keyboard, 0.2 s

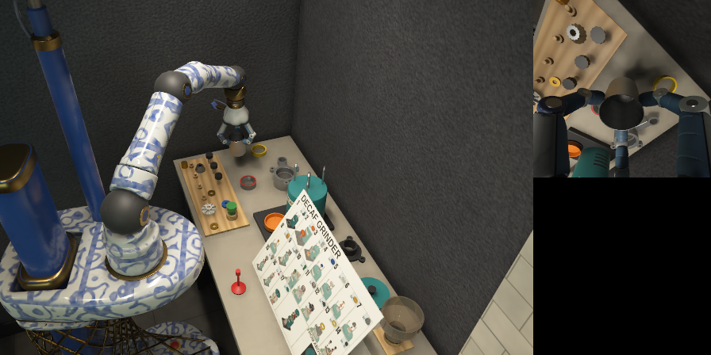R -84 1027 1331, 1 100 0, 87 -1 49, 51, tips 0 -35 139, 29 16 136, -28 16 135. Base. Camera 1957, 1 67 74, 100 -2 0

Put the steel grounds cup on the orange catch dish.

> d3 r24 s41 e1 x15
